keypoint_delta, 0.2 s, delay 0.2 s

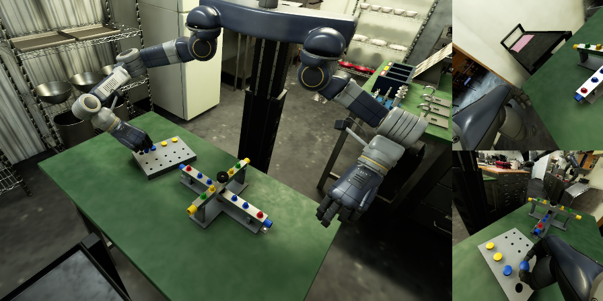R -264 594 721, 19 90 40, 90 0 -44, 9, tips 15 29 124, 16 62 126, 6 45 63, -10 43 56, -22 42 51. L 276 468 349, -1 100 0, 75 1 66, 37, tips 15 -21 125, 23 -72 125, 6 -73 125, -10 -40 66, -21 -39 60. Base. Camera 1527, 4 64 77, 100 -6 0

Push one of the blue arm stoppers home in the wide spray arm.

R533493510475516459462516477t502515495i502483494m500500500r500500500l500500500 L500500500t500501500i500500500m500500500r500500500l500500500 B500500500
